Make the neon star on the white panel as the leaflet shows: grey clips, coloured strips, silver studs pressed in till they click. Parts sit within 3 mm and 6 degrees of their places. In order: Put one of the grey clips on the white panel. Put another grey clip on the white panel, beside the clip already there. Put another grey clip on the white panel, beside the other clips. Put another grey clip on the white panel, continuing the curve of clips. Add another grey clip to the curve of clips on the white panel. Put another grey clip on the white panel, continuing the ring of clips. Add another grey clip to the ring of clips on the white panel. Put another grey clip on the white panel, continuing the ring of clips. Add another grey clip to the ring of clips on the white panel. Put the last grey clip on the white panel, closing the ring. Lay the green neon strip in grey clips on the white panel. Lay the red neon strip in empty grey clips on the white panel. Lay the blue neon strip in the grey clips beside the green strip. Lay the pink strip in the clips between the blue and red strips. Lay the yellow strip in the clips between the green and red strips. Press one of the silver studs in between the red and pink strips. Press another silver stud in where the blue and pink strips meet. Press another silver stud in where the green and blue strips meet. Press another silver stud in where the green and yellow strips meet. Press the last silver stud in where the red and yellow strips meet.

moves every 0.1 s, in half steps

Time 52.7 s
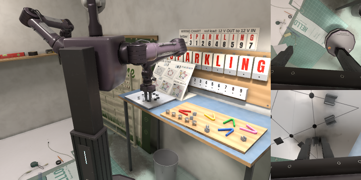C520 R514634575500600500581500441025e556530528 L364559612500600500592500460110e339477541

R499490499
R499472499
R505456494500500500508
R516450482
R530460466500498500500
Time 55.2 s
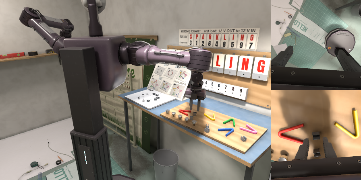C520 R582626509500600500584500446033e559534444 L364559612500600500592500460110e339477542

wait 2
R497500500
hold
R497506500
R500518503
R502526504
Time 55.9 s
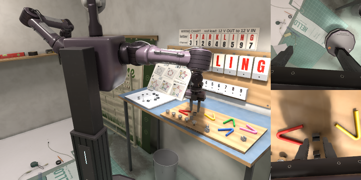C520 R582628510500600500584500446033e560533445 L364559612500600500592500460110e339477541

R500524503
R499516501
R497508497
hold
hold
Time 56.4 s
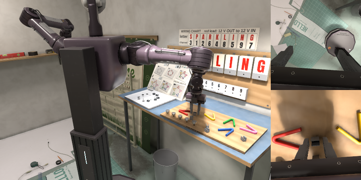C520 R583632510500600500584500446033e561533446 L364559612500600500592500460110e339477541

R497498500500500500467
hold
R497500500
hold
hold
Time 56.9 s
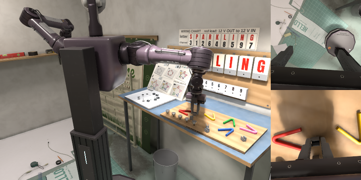C520 R583632510500600500584500446019e561533447 L364559612500600500592500460110e339477541

hold
hold
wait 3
R497480500
R495460503500502500500
R482452511500510500500
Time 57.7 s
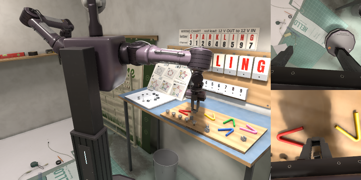C520 R583628510500600500584500446019e560533445 L364559612500600500592500460110e339477541

R469456523499520499500
R453474538499524499500
R438492552499522501500
R430500558499522501500
R427500561500524500500
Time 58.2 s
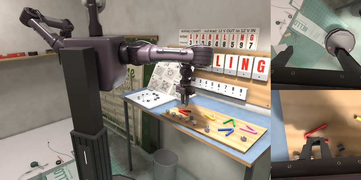C520 R568622524500600499570499428019e564531453 L364559612500600500592500460110e339477542

R424500561500524500500
R423500563501524501500
R423500563501524501500
R424500561500524500500e514488581
R426500563500524500500e508486587
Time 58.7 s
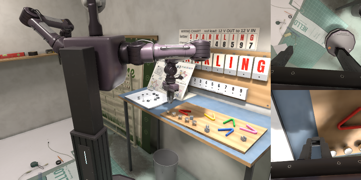C520 R547622541500600499552499414019e570528475 L364558612500600500591500460110e339477541

R425500564500524500500e503490591
R426500563500524500500e497496588
R426498563501522499500e491498586
R424500561503522500500e483498586
R424500561501524501500
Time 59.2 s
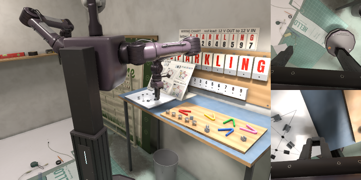C520 R527622559500600500532500405019e568526503 L364558612500600500592500460110e339477541

R426500563500524500500
R426502563500524500500
R429506560500524500500e459494576
R434508554500522500500e459488568
R449516543503522500500
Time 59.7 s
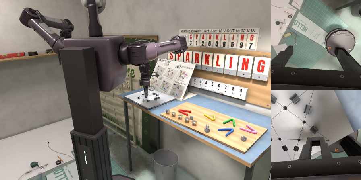C520 R508623575500600499510499400019e556526527 L364558612500600500592500460110e339478541

R462524531503522500500
R478526516500516500500
R492520506500508500500
R497512500
hold
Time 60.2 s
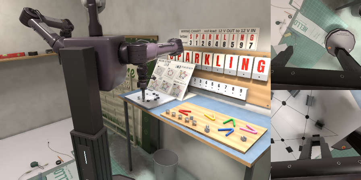C520 R505628578500600500499500400019e552530533 L364559612500600500591500460110e339477541

R496500499
hold
hold
R496508499
R496514499
R496516499
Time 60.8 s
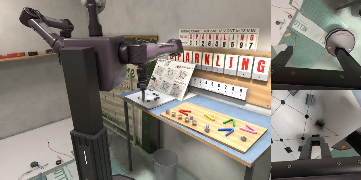C520 R505630578500600500500500400019e552531533 L364559612500600500592500460110e339477541

R497516500
R499516499
R499514499
R497512500
R497512500
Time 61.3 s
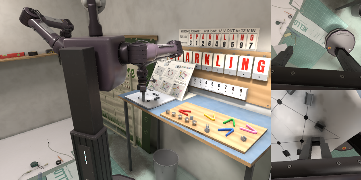C520 R505633578500600500500500400019e551533534 L364559612500600500592500460110e339477541

hold
hold
R497502500
hold
R497502500500500500510
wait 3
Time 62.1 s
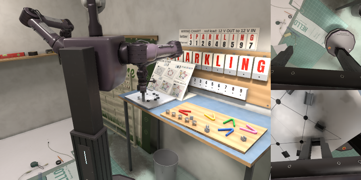C520 R505634578500600500500500400027e551533534 L364559612500600500592500460110e339477541

hold
hold
R497496497
R497480497
R500464497500502500500
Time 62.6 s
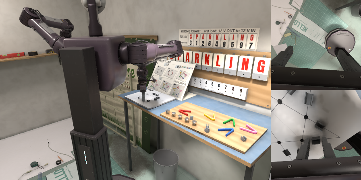C520 R505631578500600500499500400029e552533534 L364559612500600500592500460110e339477541

R509452487500504500500
R521452473500508500500e531468458
R537468452500510500500
R547488438500508500500
R555500429500508500500
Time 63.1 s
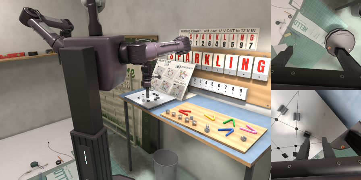C520 R514623566500600500492500400029e560527522 L364559612500600500592500460110e339477541

R561500425500510500500
R561500425499510499500
R559500424499508499500
R560502423499508499500
R562502421500510500500
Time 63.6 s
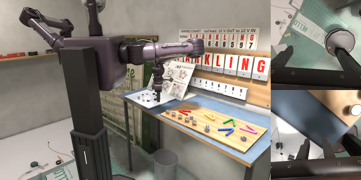C520 R530623548500600500484500401029e570528494 L364559612500600500592500460110e339477541

R562500424500510500500
R562500424499510499500
R560500423499510499500
R560500423500508500500
R562500424500508500500
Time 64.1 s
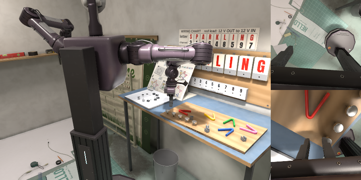C520 R550623524499600500474500403029e567530461 L364559612500600500592500460110e339477541

R562500424499510499500e454518395
R561500425499510499500e455512406
R558500426500510500500e454494419
R556500427500510500500e459478437
R554500433499510499500e466482451
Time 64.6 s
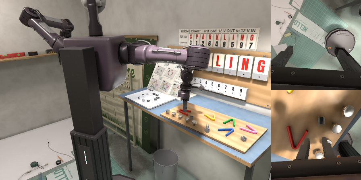C520 R567623504499600500465500406029e555530438 L364558612500600500592500460110e339477542

R541504451500508497500
R528510466500508497500
R514514478500508500500
R505516491500506500500
R500510497
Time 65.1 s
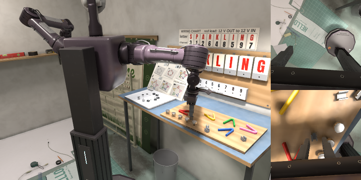C520 R573626497500600500459500409029e551529433 L364559612500600500592500460110e339477542

hold
hold
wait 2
R499512501
R502524504500498500500
R502526504500496500500
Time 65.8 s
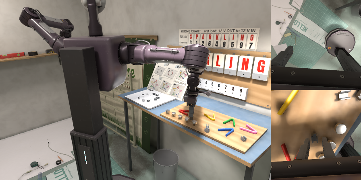C520 R574629497500600500460500408029e552529435 L364559612500600500592500460110e339477542

R500522503
R497514500
hold
hold
R497498500500500500471
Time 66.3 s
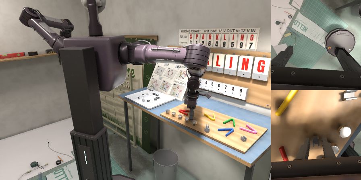C520 R574632498500600500461500408029e554529436 L364559612500600500592500460110e339477542

hold
hold
hold
hold
hold
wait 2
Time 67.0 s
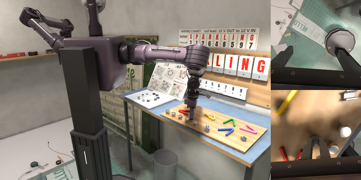C520 R574632498500600500461500408015e554529436 L364559612500600500592500460110e339477542

R497480500
R496462502
R484454512
R473456527500498500500
R459472546
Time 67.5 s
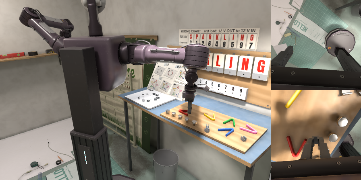C520 R571622502500600500462500408015e553528435 L364559612500600500592500460110e339477542

R446492561
R438500570500498500500
R432500576500498500500
R430500579500498500500
R428500578
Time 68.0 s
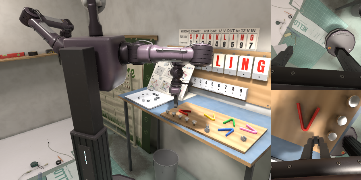C520 R553622523500600500463500407015e564530453 L364559612500600500592500460110e339477542

R430500577
R431500578500498500500
R430500579
R430500579e511502606
R430500579501498501500e499496606
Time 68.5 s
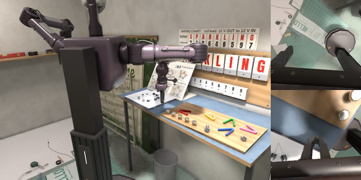C520 R535622545500600500464500407015e571533484 L364559612500600500592500460110e339477541

R430500579e491482607
R430500577500498500500e481470609 Le500498500
R431500578e474474602
R431500578e462478597
R431500578501498501500e455482591
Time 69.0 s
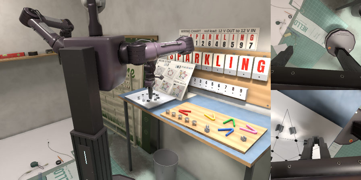C520 R516622567500600499465499406015e563526516 L364559612500600500592500460110e339478541

R432500576
R432500576501498499500
R435504573501498499500e443496570
R442508566e446488559
R456516549501498501500e456498541
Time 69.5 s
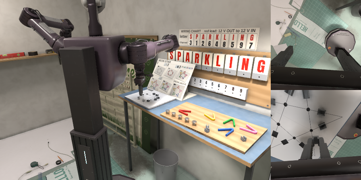C520 R501623585500600500467500406015e547524539 L364559612500600500592500460110e339477541

R468524533
R481526518
R492520506500498500500
R496512502
hold
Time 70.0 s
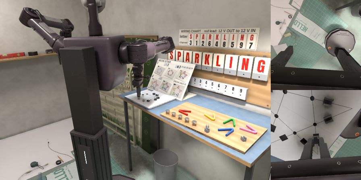C520 R496628590500600499468499405015e541527543 L364558612500600500591500460110e339477541

R497500500501500499500
hold
hold
R497508497
R496516496
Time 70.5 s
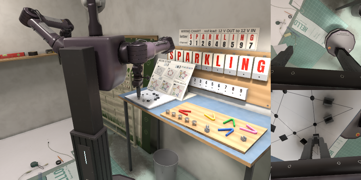C520 R496628590500600500468500405015e541528544 L364559612500600500592500460110e339477541

R497518497
R499516499
R497514500
R496514499
R496514499
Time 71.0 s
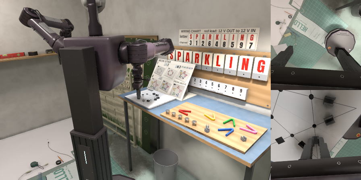C520 R496633590500600500468500405015e540530544 L364559612500600500592500460110e339477541

R499512499
R499508499
hold
hold
R497502500500500500510
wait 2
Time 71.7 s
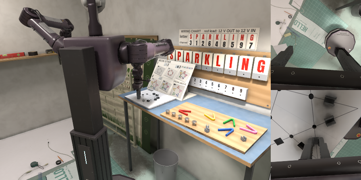C520 R496634590500600500468500405016e540531544 L364559612500600500592500460110e339477541

hold
hold
hold
R497490497
R499472499
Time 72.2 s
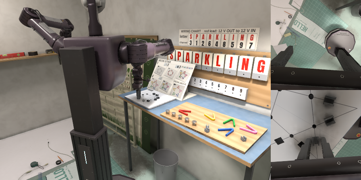C520 R496633590500600500468500405025e540531544 L364559612500600500592500460110e339477541

R504456493500494500504
R513450479500482500500
R526460462500476500500
R539480444500474500500e551472449
R552494429499472499500
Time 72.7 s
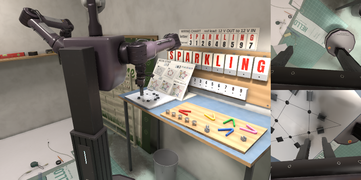C520 R502623582500600500484500401029e549523536 L364559612500600500592500460110e339478541

R559498418499472499500
R563500414500472500500
R564502412500472500500
R565502411499472499500e553492392
R564500412499472499500e544494387
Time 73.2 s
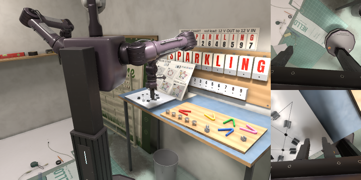C520 R522623556500600500514500401029e564520513 L364559612500600500592500460110e339478541

R563500414500472500500
R563500414500472500500e528526362
R563502411499472499500e517532354
R564500412499472499500e501534348
R561500413500472500500
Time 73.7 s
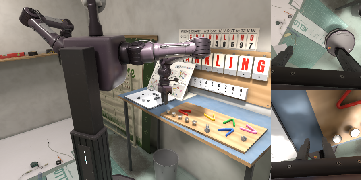C520 R541623532500600501540501408029e570525476 L364559612500600500592500460110e339477541

R561502413499472499500
R561502413499472499500e455538367
R563500414500472500500e444520379
R565500411499472499500e443496396
R565500411499472499500e444478416 Le503498500
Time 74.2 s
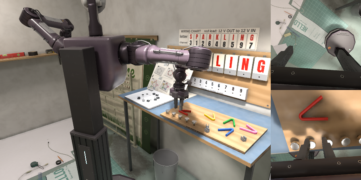C520 R559623508500600500563500422029e558532442 L364559612500600500592500460110e339478542

R566500414499472499500e448466432 Le503498497
R566500414500472500500
R566500414500472500500
R563500414501472499500
R559500418501472499500
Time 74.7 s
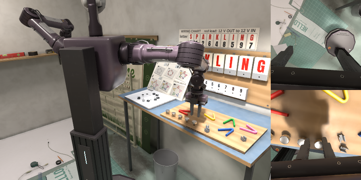C520 R577623484500600500581501441029e544525427 L364559612500600500592500460110e339478542

R553500424499472499500e479492484
R543502439499472499500e488496489
R531506456500472500500 L497502500
R520512472500478500500
R508516485499488499500
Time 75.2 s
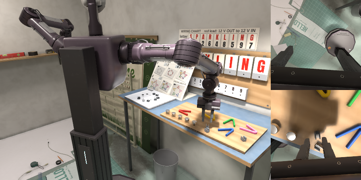C520 R587625471500600500592500462029e541522424 L364559612500600500591500460110e339477542

R501512496
R499506499500498500500
hold
hold
hold
R497512503501502499500
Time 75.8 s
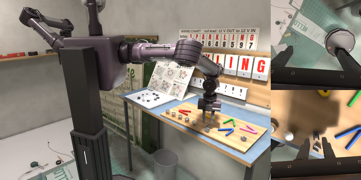C520 R588626471500600500593500463029e541522425 L364559612500600500592500460110e339477542

R500524506
R503526505500502500500
R500522503
R497512503
hold
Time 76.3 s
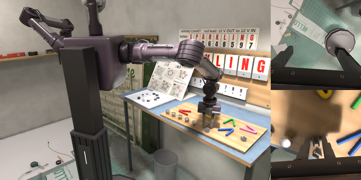C520 R588632472500600500592500462029e544523427 L364559612500600500592500460110e339477542

hold
R499500499500502500471
R499500499
hold
hold
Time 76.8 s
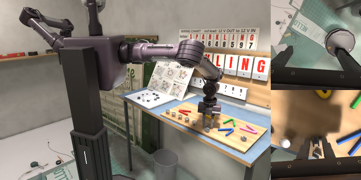C520 R589632472500600500592500461029e544523427 L364559612500600500592500460110e339477542

hold
hold
hold
hold
R497480500e497504497
R495462503e490502491
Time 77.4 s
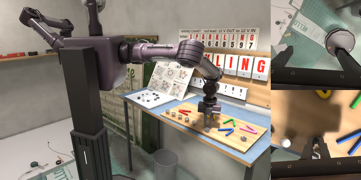C520 R589631472499600500592500461015e544523426 L364559612500600500592500460110e339477542

R485452514500506500500
R475454528500512500500
R462474549500514500500
R452492567500514500500
R442500577500514500500e530514524
